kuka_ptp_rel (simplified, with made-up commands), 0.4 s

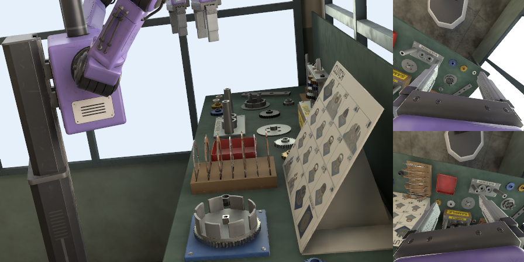R joints 152 41 62 108 98 116 -162, 397 -153 1158, 0 0 -100, 0 100 0, 94. L joints 154 51 55 111 91 118 -170, 406 219 1139, 0 0 -100, 0 100 0, 94. Torso joints 705. Base. Camera -11 -1529 1341, 23 93 -30, 95 -28 -13

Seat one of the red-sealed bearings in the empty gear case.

R: PTP_REL {A1 0.42, A2 0.22, A3 0.25, A4 0.58, A5 0.11, A6 0.12, A7 0.41}
L: PTP_REL {A1 0.61, A2 0.62, A3 -0.01, A4 0.69, A5 -0.11, A6 0.28, A7 0.10}
SET_base({forward 66.8, left -3.4, turn_left -6.19})
